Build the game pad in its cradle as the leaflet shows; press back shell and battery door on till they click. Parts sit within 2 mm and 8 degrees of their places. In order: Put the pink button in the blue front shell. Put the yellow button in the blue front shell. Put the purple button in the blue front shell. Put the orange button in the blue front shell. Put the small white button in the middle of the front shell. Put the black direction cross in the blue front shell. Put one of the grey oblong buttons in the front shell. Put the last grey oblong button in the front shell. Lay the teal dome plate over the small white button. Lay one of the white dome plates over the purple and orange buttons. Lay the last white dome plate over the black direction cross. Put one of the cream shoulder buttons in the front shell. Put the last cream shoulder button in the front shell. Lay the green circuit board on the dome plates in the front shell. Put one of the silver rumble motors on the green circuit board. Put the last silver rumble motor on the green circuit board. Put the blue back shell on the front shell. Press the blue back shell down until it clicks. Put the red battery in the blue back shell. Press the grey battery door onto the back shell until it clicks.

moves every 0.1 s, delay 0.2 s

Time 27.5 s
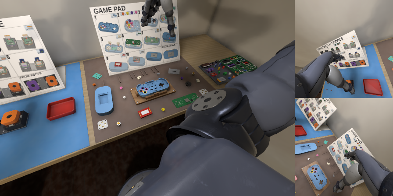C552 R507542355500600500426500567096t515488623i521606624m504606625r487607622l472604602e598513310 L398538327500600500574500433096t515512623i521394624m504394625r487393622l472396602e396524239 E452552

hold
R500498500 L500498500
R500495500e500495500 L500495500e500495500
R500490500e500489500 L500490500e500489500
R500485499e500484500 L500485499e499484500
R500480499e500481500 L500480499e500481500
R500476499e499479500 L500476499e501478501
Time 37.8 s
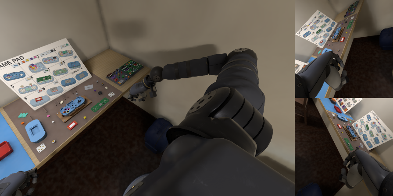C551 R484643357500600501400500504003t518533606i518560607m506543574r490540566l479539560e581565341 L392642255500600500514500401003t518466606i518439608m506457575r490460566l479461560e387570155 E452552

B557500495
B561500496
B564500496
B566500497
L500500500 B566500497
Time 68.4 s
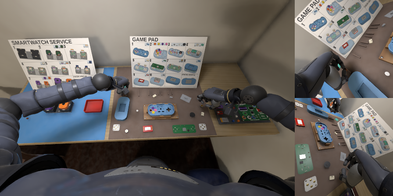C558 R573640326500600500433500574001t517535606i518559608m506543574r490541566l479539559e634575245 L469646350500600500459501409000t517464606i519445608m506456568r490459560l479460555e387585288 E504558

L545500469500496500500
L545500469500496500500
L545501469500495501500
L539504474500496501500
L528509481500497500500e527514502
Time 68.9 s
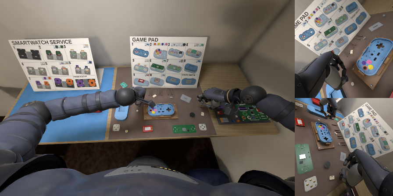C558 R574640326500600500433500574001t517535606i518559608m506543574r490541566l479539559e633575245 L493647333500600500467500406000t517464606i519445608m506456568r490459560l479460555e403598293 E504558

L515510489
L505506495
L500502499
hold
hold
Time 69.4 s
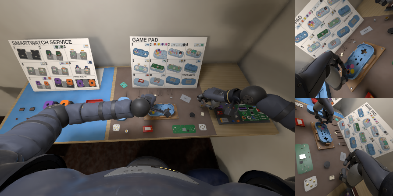C558 R573640326500600500433500574001t517535606i518559608m506543574r490541566l479539559e633575245 L504650326500600500471500404000t517464606i519445608m506456568r490459560l479460555e415605294 E504558

hold
L500505500
L499510500
L499510500
L500507500
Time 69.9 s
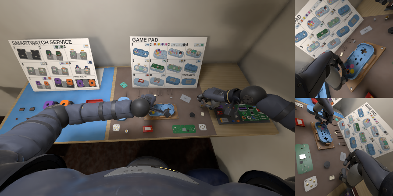C558 R573641326500600500433500574001t517535606i518559608m506543574r490541566l479539559e633575245 L504651326500600500471500404000t517464606i519445608m506456568r490459560l479460555e415605294 E504558

L500507500
L500506500
hold
L500501499
hold
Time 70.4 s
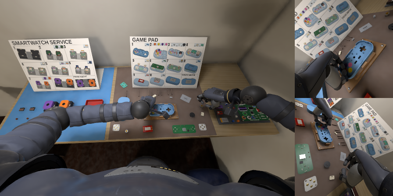C558 R573640326500600500433500574001t517535606i518559608m506543574r490541566l479539559e633575245 L504655326500600500471500404000t517464606i519445608m506456568r490459560l479460555e415607292 E504558

hold
L500500500
hold
Lt500499500i500501500
Lt500501500i500499500
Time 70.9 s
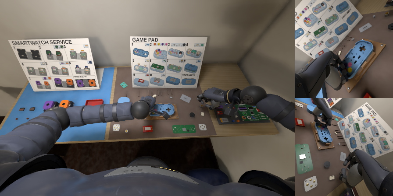C558 R573640326500600500433500574001t517535606i518559608m506543574r490541566l479539559e633575245 L504655326500600500471500404000t517464606i519445608m506456568r490459560l479460555e415607292 E504558

Lt500502500i500498500
Lt500503500i500497500
hold
hold
hold
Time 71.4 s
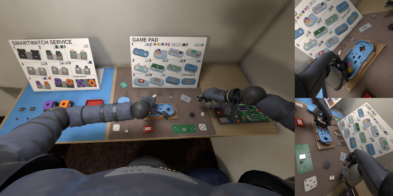C558 R573640326500600500433500574001t517535606i518559608m506543574r490541566l479539559e633575245 L504655326500600500471500404001t517466606i519443608m506456568r490459560l479460555e415607292 E504558

L500498500
L499487500
L495477501500502500500t500499500i499498499m500500502r500500502l500501501
L478479502500510500500i499498500m500500504l500501502
L462487504500519500500m500501504l500501503e450469498
L455499505499523500500m500501503r500500502
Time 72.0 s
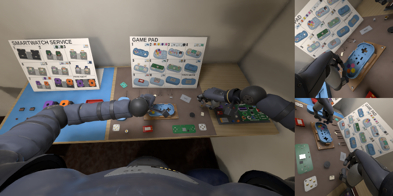C558 R573641326500600500433500574001t517535606i518559608m506543574r490541566l479539559e633575245 L502649326500600500467500405002t517466606i518442608m506456569r490459561l479460556e414605293 E504558

L458510505499522500500m500500502l500500502
L474519503500514500500m500499502r500500502
L491522501r500500502
L500515499
hold
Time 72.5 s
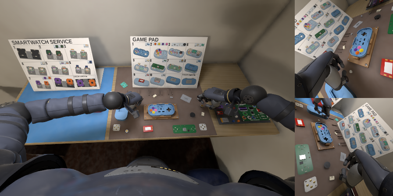C558 R574640326500600500433500574001t517535606i518559608m506543574r490541566l479539559e634575245 L484652328500600500439500421002t517466606i518440608m507457574r490459564l478461559e392591289 E504558

L499501500r500501501
hold
L500501500t500501501i500499500
L502507499
L503514498t500501500
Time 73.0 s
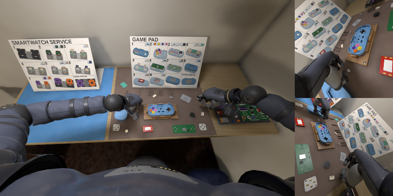C558 R574640326500600500433500574001t517535606i518559608m506543574r490541566l479539559e634575245 L484655328500600500439500421002t517466606i518440608m507456574r491460566l478461559e392593287 E504558

L502516498
L501512499
hold
L500502499
L500500500
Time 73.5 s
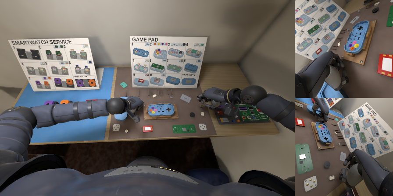C558 R573640326500600500433500574001t517535606i518559608m506543574r490541566l479539559e634575245 L484661327500600500439500421004t517467606i518439608m507456574r491460566l478461559e393596286 E504558

hold
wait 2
Lt500495500i500505500
hold
Li501506499
Lt500502500i500501499
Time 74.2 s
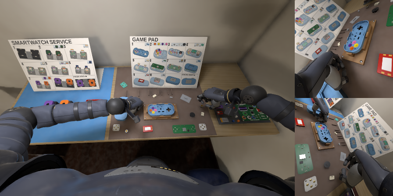C558 R573640326500600500433500574001t517535606i518559608m506543574r490541566l479539559e634575245 L484661327500600500439500421001t517464606i518441608m507456574r491460566l478461559e393596286 E504558

Lt501500498i501503498m500500498r500499498l501500499
Lm500500497r500500497l501500498
Lt500498498m500500497
Lt500497499m500500497r500500497l500500498
Lm500500497l500500498
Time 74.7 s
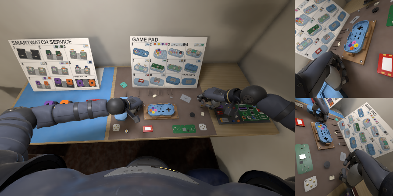C558 R573640326500600500433500574001t517535606i518559608m506543574r490541566l479539559e633575245 L484661327500600500439500421000t518465606i519444608m507456572r491460564l479461558e393596286 E504558

Ll500499498
Lr499499498
L500493500
L500479500
L507469500500503500500e499486512
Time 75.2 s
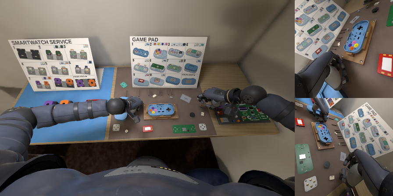C558 R573640326500600500433500574001t517535606i518559608m506543574r490541566l479539559e633575245 L484661327500600500439500421000t518465606i519443608m507456569r490459561l479460555e393596286 E504558

L521466501500509500500
L536474501500515500500
L547488501499520500500
L552498501499523500500
L553500501500525500500
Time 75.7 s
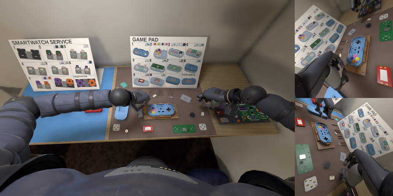C558 R574640326500600500433500574001t517535606i518559608m506543574r490541566l479539559e634575245 L496647328500600500427500432000t518465606i519443608m507456569r490459561l479459555e397591294 E504558

L544503501500521500500e537494524
L529509501500512499500e526498513
L515511500500505499500
hold
L500501500
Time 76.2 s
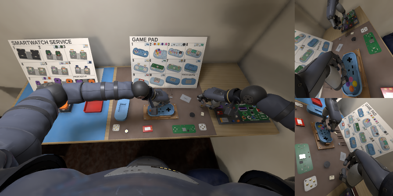C558 R573640326500600500433500574001t517535606i518559608m506543574r490541566l479539559e633575244 L518650328499600500408499461000t518465606i519443608m507456569r490459561l479459555e416589307 E504558

hold
hold
L500506500
L499511500
L499511500
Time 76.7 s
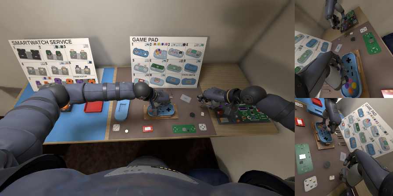C558 R573640326500600500433500574001t517535606i518559608m506543574r490541566l479539559e633575245 L518651328500600500408500461000t518465606i519443608m507456569r490459561l479459555e418590307 E504558

L500508500
L500505500
hold
hold
hold
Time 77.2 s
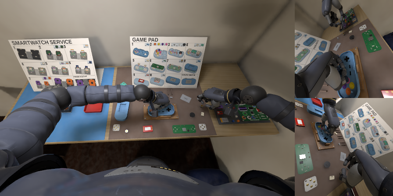C558 R573640326500600500433500574001t517535606i518559608m506543574r490541566l479539559e634575245 L519655329500600500408500461000t518465606i519444607m507456569r490459561l479459555e418592306 E504558

L499501500
hold
L500501500
L500501499
hold
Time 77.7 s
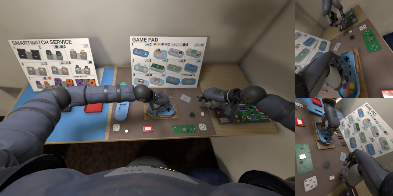C558 R573640326500600500433500574001t517535606i518559608m506543574r490541566l479539559e633575245 L518655329500600500408500461000t518465606i519444607m507456569r490459561l479459555e418592306 E504558

L499501499
hold
L498501500
L499501501
hold
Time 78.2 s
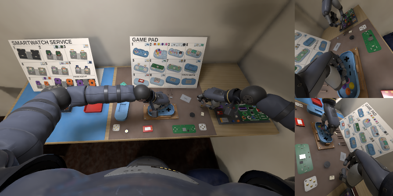C558 R573640326500600500433500574001t517535606i518559608m506543574r490541566l479539559e633575245 L518655328500600500408500461000t518465606i519444607m507456569r490459561l479459555e418592306 E504558

L500501500
hold
hold
hold
Lt500499499i500501500
Lt500501500i500501500
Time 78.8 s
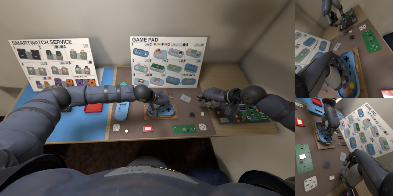C558 R573640326500600500433500574001t517535606i518559608m506543574r490541566l479539559e633575245 L518655329500600500408500461000t518465606i519444607m507456569r490459561l479459555e418592306 E504558

Lt500502500i500498500
Lt500502500
Lt500501500
hold
Lt500499500i499498501
hold
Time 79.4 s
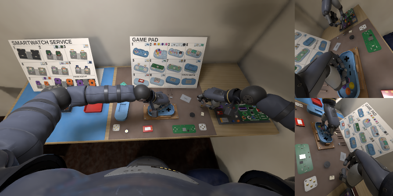C558 R573640326500600500433500574001t517535606i518559608m506543574r490541566l479539559e633575245 L518655329500600500408500461003t517467606i519443607m507456569r490459561l479459555e418592306 E504558

L500501500
Li500498501
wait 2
R495508498500496500500t500498500i500501499 L498486500
R489517495500492500500 L493473499500499500500
R483525493500488500500t500499500i500501500 L476473497500494500500i500499500m500500502r500500502l500500501
R481528492500486500500 L457482495500488500500m500500504l500501503
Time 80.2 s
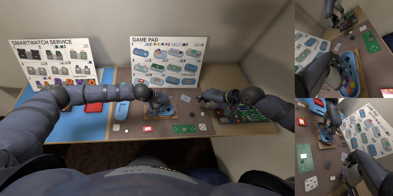C558 R572643326500600500430500571002t517534606i518560608m506543574r490541566l479539559e633576245 L518651328500600500408500461003t518466606i519441607m507456569r490459561l479459555e417591306 E504558

R482525492500487500500 L447489493500485500500i499499500m500500504l500502503e453492478
R487518494500491500500 L444493493500485500500m500500503r500500502l501501503
R494510497500495500500 L445495493500485500500r500500502l500500502
L446495493500485501500m500500501r500500502
L446495493499486501500r500500502l500500501
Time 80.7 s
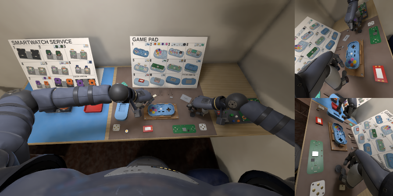C558 R564655322500600500417500555003t517534606i518561608m506543574r490541566l479539559e629584248 L493643325501600500420501440004t518466606i518439608m507456573r490459563l479461558e397586297 E504558

L447495493499486500500
L455496494500488500500
L467497496500491500500
L483499498
L495500499500499501500
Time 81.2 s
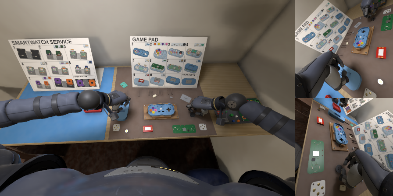C558 R564655322500600500416500554003t517534606i518561608m506543574r490541566l479539559e629585249 L466640322501600500437501422004t518466606i518439608m507456574r490459566l478461560e377578278 E504558

hold
hold
R498507499
R497514498
R498514499e497504503
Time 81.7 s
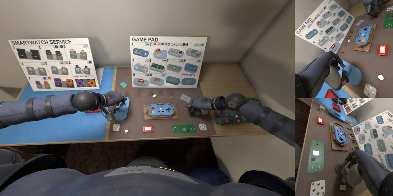C558 R564655322500600500416500555003t517534606i518561608m506543574r490541566l479539559e629585248 L463640321500600500439500421004t518466606i518439608m507456574r490459566l478461560e374576275 E504558

R500511500
hold
R499502499
hold
hold
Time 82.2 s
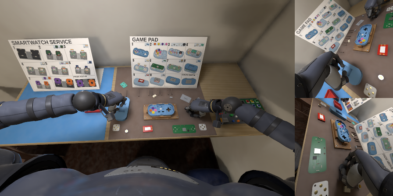C558 R563661322500600500416500555003t517534606i518561608m506543574r490541566l479539559e627587249 L463640321500600500439500421004t518466606i518439608m507456574r490459566l478461560e374576275 E504558

Rt500504500i500496500
Rt500505500i500495500
Ri500495500
Rt500498500i500499500
Rt501501498i501497498m500500499r500500499l500500499
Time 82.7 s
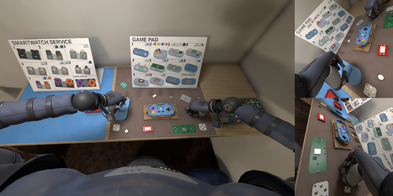C558 R563661322500600500416500554000t517536607i518558608m506543574r490541566l479539559e627587249 L464640321500600500439500421004t518466606i518439608m507456574r490459566l478461560e374576275 E504558

Rt501503497i501496497m500500497r500500497l500500497
Ri501496498
Rt500503499m500500497r500500497
Rt500502499i500498499m500500497r500500497l500500498
Rm500500497l500501498
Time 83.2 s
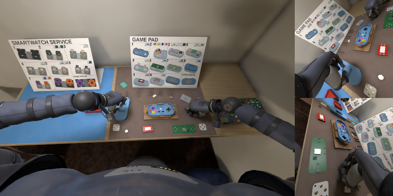C558 R563661322500600500416500554000t518535606i519557608m506543571r490540563l479539557e627587249 L464640321500600500439500421004t518466606i518439608m507456574r490459566l478461560e374576275 E504558

Rm500501498r500501498
R500498500
R500486500
R498473500500501500500
R485467502500505500500
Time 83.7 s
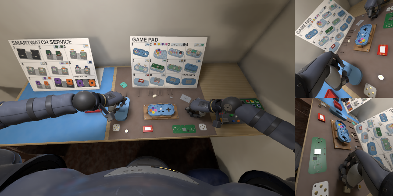C558 R563660322500600500416500554001t517535606i518557608m506544568r490541560l479540555e628587249 L464640321500600500439500421004t518466606i518439608m507456574r490459566l478461560e374576275 E504558

R471469505500510500500
R458481508500515500500
R450493509500518499500
R446499509500520500500t500503499i500497499
R449502509500520500500
